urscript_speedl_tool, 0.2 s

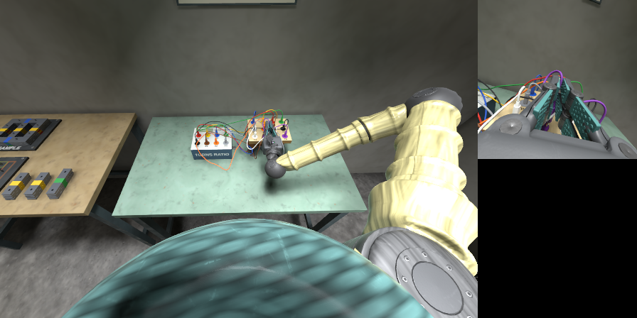R 143 583 634, -3 -7 100, 100 -1 3, 5. Base. Head -16 53. Camera 808, 0 80 60, 100 0 0

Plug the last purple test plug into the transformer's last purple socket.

speedl(in_tool([-0.020, 0.011, -0.004, 0.00, -0.02, -0.01]), a=5)
rq_move(254)
set_base([0.000, 0.000, 0.00])
set_head([0.00, 0.00])
